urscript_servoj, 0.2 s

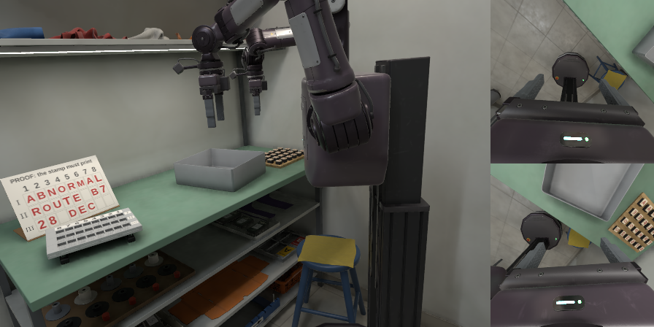R joints 23 144 -8 120 -80 53 105, 299 -420 309, 0 0 -100, 6 -100 0, 110. L joints 166 9 -124 105 -49 68 -172, 375 8 344, 0 0 -100, 0 -100 0, 110. Torso joints 667. Base. Camera 176 896 469, 14 -95 -27, -99 -12 -8
servoj([0.3963, 2.5149, -0.1463, 2.0864, -1.3980, 0.9286, 1.8398]) # right
rq_move(0) # right
servoj([2.8968, 0.1589, -2.1701, 1.8251, -0.8532, 1.1798, -3.0055]) # left
rq_move(0) # left
set_torso([0.667])
set_base([0.000, 0.000, 0.0000])

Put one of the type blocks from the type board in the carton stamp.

servoj([0.4081, 2.5549, -0.2535, 2.0424, -1.3784, 0.9255, 1.4623]) # right
rq_move(93) # right
servoj([2.8961, 0.1578, -2.1705, 1.8239, -0.8531, 1.1798, -3.0057]) # left
set_base([0.000, 0.000, -0.0005])
